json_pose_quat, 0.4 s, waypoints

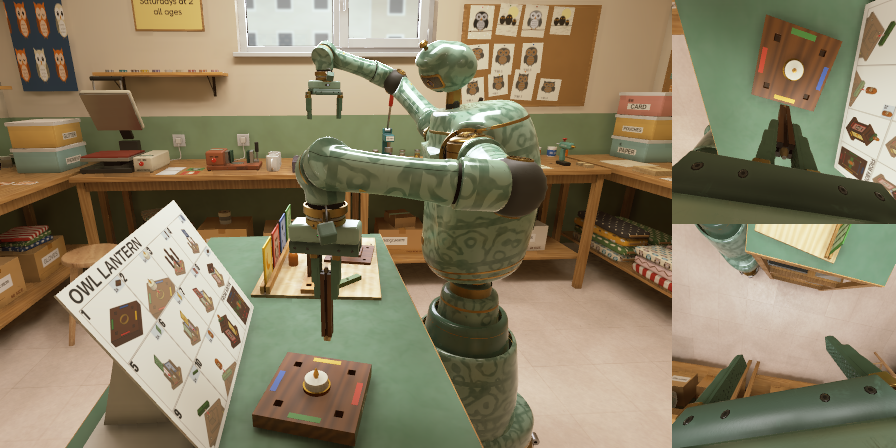R 504 -341 396, 1 2 -100, 82 57 2, 110. L 374 579 163, 0 -1 -100, 100 -7 0, 17. Base. Camera 289 1186 481, 11 -94 -31, -99 -11 0
{"right": {"position": [0.504, -0.341, 0.396], "rotation": [0.000, 0.462, 0.887, 0.010], "gripper": 0.110}, "left": {"position": [0.374, 0.579, 0.163], "rotation": [0.002, 0.731, 0.682, -0.003], "gripper": 0.017}, "base": [0.000, 0.000, 0.000]}

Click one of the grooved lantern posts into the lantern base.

{"left": {"position": [0.346, 0.680, 0.158], "rotation": [-0.001, 0.745, 0.667, 0.000], "gripper": 0.000}}
